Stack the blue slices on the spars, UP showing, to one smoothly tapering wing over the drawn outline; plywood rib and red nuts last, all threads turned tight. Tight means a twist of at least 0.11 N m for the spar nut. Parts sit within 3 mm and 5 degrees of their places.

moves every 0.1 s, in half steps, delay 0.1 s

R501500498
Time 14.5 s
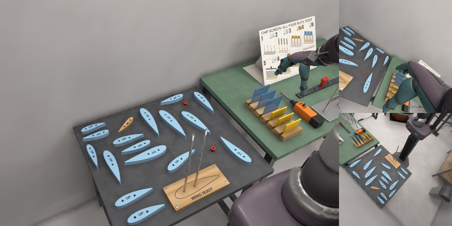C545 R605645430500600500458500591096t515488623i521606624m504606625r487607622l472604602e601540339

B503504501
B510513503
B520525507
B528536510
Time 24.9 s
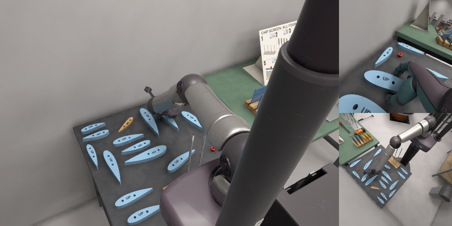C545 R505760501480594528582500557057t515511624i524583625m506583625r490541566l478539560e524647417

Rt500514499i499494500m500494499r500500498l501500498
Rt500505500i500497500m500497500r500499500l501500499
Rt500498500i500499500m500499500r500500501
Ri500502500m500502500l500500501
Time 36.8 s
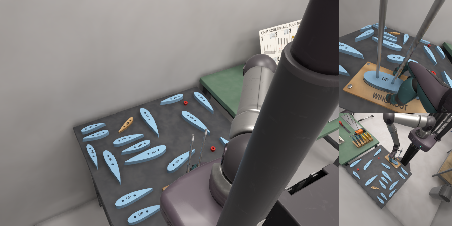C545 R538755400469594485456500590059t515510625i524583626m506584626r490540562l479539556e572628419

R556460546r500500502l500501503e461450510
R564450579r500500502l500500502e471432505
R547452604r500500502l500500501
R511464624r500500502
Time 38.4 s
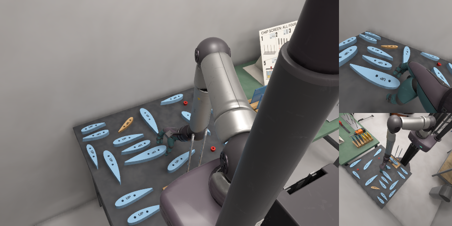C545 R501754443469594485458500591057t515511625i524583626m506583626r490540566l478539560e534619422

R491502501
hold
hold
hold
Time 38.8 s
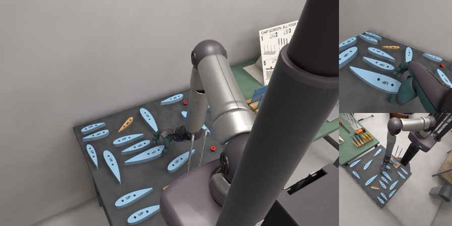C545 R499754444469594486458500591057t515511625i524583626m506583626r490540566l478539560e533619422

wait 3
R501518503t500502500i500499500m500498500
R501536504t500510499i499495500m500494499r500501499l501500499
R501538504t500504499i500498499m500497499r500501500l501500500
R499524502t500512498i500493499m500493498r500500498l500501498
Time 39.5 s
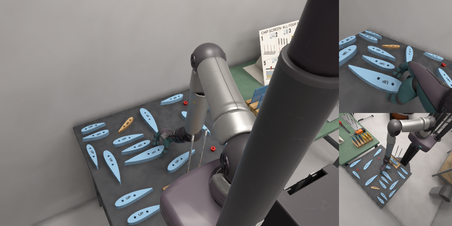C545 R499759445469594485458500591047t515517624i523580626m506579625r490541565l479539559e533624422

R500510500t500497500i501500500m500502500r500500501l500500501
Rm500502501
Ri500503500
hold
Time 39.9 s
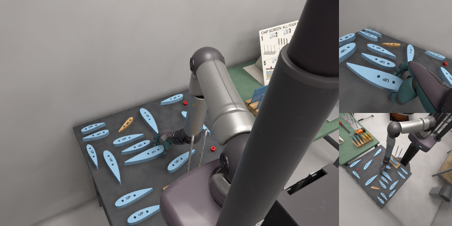C545 R499760445469594486458500591051t515514624i524580625m506580625r490540566l479539560e533625422

hold
Rt500507500i500494500m500494500
Rt500513500i500488500m500488500
Ri500488500m500488500
Rt500502500i499500500m500499499
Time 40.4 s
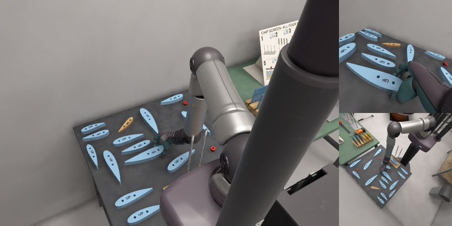C545 R499760445469594486458500591038t515519625i524573626m506573626r490540566l479539560e533625422

Rt501511498i499499499m500498498r500500498l500500498
Rt502520495i499495498m500494497r500500497
R501494498t502522494i499490498m500490497l501500497
R503474499t500513497i499493499m500493498r500500497l501501497
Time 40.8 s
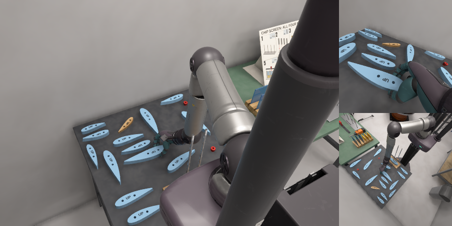C545 R499760445469594486458500591036t516523624i524575625m507574625r490540563l479539557e533625422

R500450500t500514497i499490499m500491498r500500497
R494426506l501500498e501432496
R487408515500502500500r500500497l500500498e501416492
R476386528500504500500e503392484
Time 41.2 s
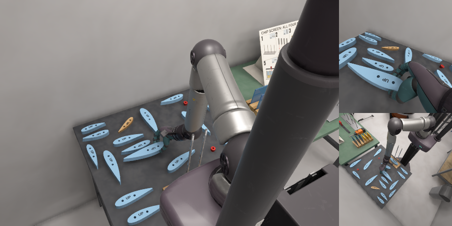C545 R498748446469594486458500591037t515522624i524573625m507573625r490540560l479540555e533615421

R468370538500512500500i499492499m499492498r500501497l500500498
R464364543500530500500
R466370539499548502500t501517496i499492498r500501498l500501498e415384440
R473386531499558502500t501519495i499490497m500491497r499501498e380402424
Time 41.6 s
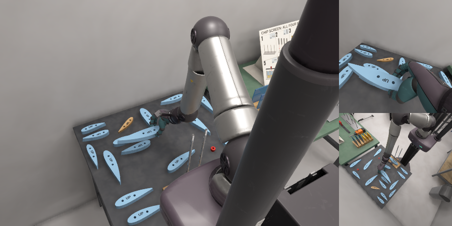C545 R493728453467594490472500596037t515522624i523574626m506573625r491541558l479540553e527595415

R480404523500560500500t501522494i499488497m500489496e343424401
R486418516500558500500r499501499l500501499e316454377
R489424515501556498500i499489498m500489497r500502499e309478358
R489416513501560498500l500501499e327490345
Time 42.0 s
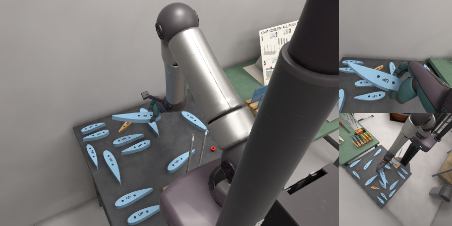C545 R490712457466594502509501600036t515522624i523573625m506573625r490543556l478541551e500585397

R492402510503566499500e360486339
R500390500503574499500e401474344
R508386490503580499500
R517388474502584501500
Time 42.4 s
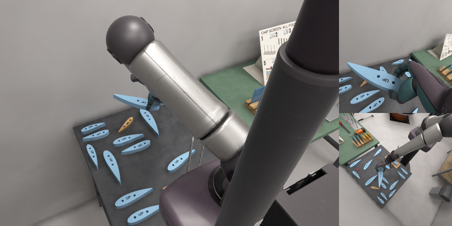C545 R489697457469594514544501590036t515522624i523573625m506573625r490543556l478542551e481580371

R524394461502584501500
R531402445501584498500e515438412
R537410434499584497500e535432434
R542418425501584498500e551430456
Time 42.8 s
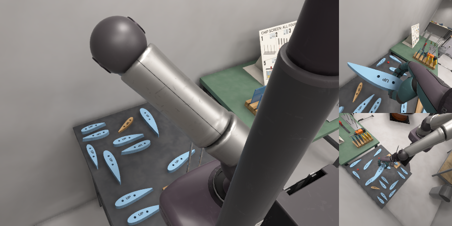C545 R495678448481594528584501554036t515522624i523573625m506573625r490543556l478542551e482570355

R546426420501584498500e560432474
R546434414501582498500e565438490
R546440412499582497500e566442503
R548446408499584497500e570450513
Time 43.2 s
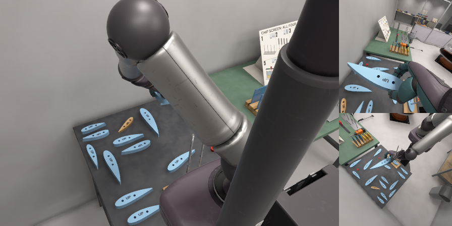C545 R501669436494594534599501515036t515522624i523573625m506573625r490543556l478542551e493558352

R546452406499584497500e569456521
R548458402498584499500e570462525
R548462402498584499500e569466527
R548470402498582499500e562472523
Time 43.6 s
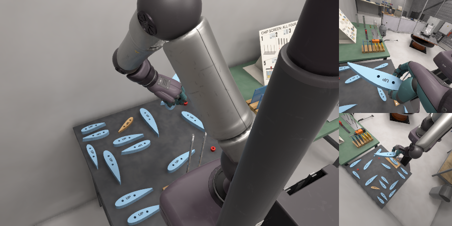C545 R509661420510594533594501467036t515522624i523573625m506573625r490543556l478542551e505551355

R547478404498580499500e568476531
R544486407498574499500e583478547
R539494416498568499500e596482560
R537500422498560499500e604488567
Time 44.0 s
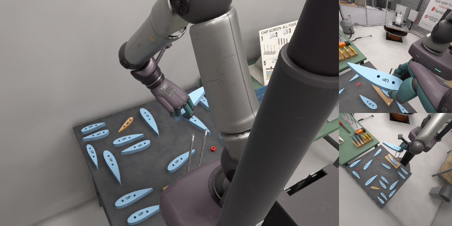C545 R517659404523594525572501430036t515522624i523573625m506573625r490543556l478542551e518547361

R536508424500554500500e604496562
R538516420500548500500e599500557
R536524424500538500500e580504544
R531528434498524499500e551506530
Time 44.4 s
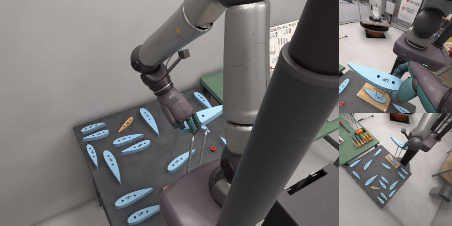C545 R523661391530594517549501413036t515522624i523573625m506573625r490543556l478542551e534546370

R520524454498512499500e524506517
Re510502508
R506506489499502502500
hold
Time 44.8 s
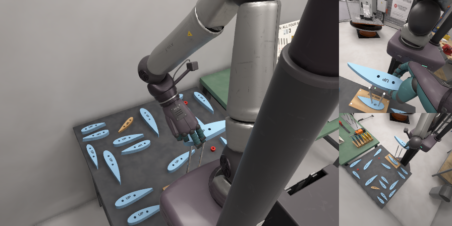C545 R525664385531594515544500410036t515522624i523573625m506573625r490543556l478542551e537547372

hold
hold
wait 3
R501502523
R500506544500498500500
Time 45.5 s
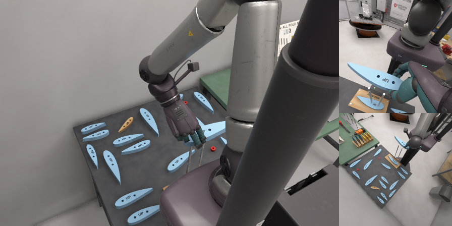C545 R525664385530594515544500410036t515522624i523573625m506573625r490543556l478542551e538547372

R498510550
R501512536
R501512517
R502510507
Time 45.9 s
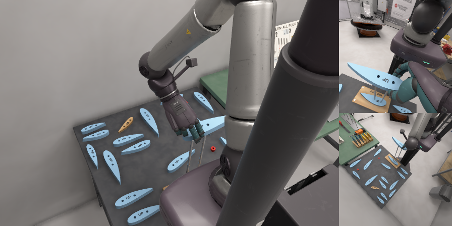C545 R524666392530594515545500411036t515522624i523573625m506573625r490543556l478542551e537549377

R502510501
R503510499
R503510499
R503510499
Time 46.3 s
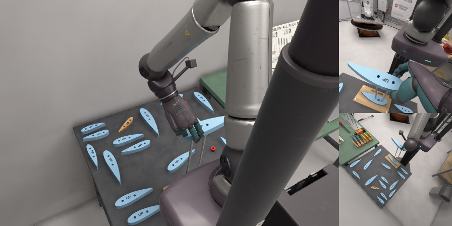C545 R524668393530594515545500411036t515522624i523573625m506573625r490543556l478542551e536550379

hold
hold
hold
hold
